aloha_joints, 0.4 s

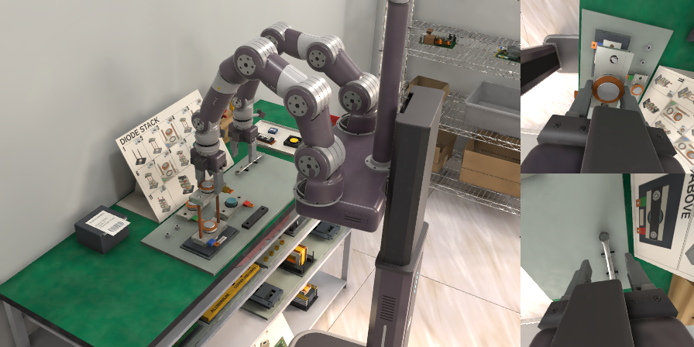R joints 9 50 24 84 1 22 -89, 475 -256 78, 0 0 -100, 98 -19 0, 63. L joints -10 15 38 97 0 30 90, 410 128 209, 0 0 -100, 98 -17 0, 51. Torso joints 836. Base. Camera -354 1568 1324, 32 -77 -55, -92 -39 0
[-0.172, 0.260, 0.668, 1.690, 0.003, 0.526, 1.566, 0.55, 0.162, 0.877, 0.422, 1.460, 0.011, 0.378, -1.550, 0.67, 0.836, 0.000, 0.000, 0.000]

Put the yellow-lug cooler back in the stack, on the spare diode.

[-0.171, 0.282, 0.667, 1.692, 0.002, 0.504, 1.565, 0.44, 0.162, 0.876, 0.423, 1.461, 0.011, 0.377, -1.550, 0.67, 0.836, 0.000, 0.000, 0.000]
